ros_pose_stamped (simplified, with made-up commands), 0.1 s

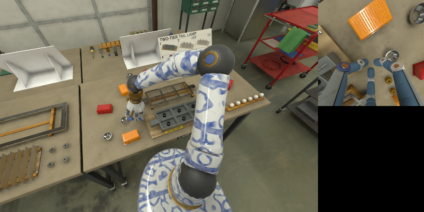R 448 151 901, -1 14 -99, 82 57 8, 16, tips 0 -16 147, 14 8 146, -14 8 146. Base. Camera 12 131 1548, 59 -16 -79, -26 -97 0
pose: {position: {x: 0.4479, y: 0.1513, z: 0.9015}, orientation: {x: -0.458, y: -0.886, z: -0.061, w: 0.036}}
gripper: {position: 0.0157}
thumb: {thumb_x: 0.0000, thumb_y: -0.0157, thumb_z: 0.1466}
index: {index_x: 0.0138, index_y: 0.0080, index_z: 0.1461}
middle: {middle_x: -0.0138, middle_y: 0.0080, middle_z: 0.1461}
base: {forward: 0.0000, left: 0.0000, turn_left: 0.000}

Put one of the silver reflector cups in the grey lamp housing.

pose: {position: {x: 0.4562, y: 0.1625, z: 0.9013}, orientation: {x: -0.458, y: -0.886, z: -0.061, w: 0.035}}
gripper: {position: 0.0159}
thumb: {thumb_x: 0.0000, thumb_y: -0.0158, thumb_z: 0.1465}
index: {index_x: 0.0140, index_y: 0.0084, index_z: 0.1462}
middle: {middle_x: -0.0140, middle_y: 0.0084, middle_z: 0.1462}
base: {forward: 0.0001, left: 0.0002, turn_left: 0.000}
